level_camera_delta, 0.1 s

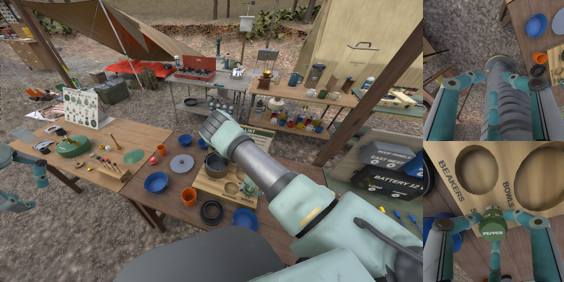R 200 681 374, 0 100 0, 94 0 35, 49, tips 0 -32 145, 30 10 145, -26 21 145. L -402 293 148, 0 100 0, 26 0 96, 40, tips 0 28 147, 24 -14 147, -24 -14 147. Base. Head -15 42. Camera 757, 0 67 74, 100 0 0

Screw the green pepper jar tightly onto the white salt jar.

R500499499500499500501t500500500i500500500m501499500 L500500500500500500501t500500500i500499501m500500500 B500500500
